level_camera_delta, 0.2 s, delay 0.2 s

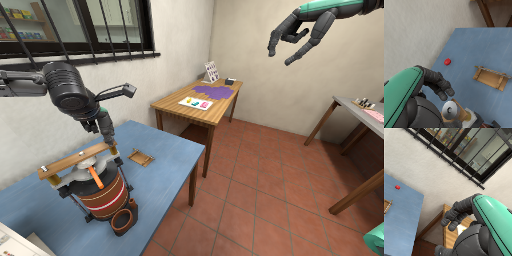R 235 21 384, -28 94 20, -75 -35 56, 30, tips 15 24 124, 24 69 126, 6 69 125, -10 40 66, -22 39 59. L -259 272 329, 1 100 0, 51 0 -86, 38, tips 15 -20 124, 24 -73 125, 7 -74 126, -10 -41 66, -21 -39 60. Base. Head -19 27. Camera 569, 2 56 83, 100 -4 0

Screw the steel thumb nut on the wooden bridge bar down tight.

R500500500500500500501t500500500i500501500m500500500r500500499l500500500 L497501499499400501501t500501500m500500500r500500499l500500500 B500500500
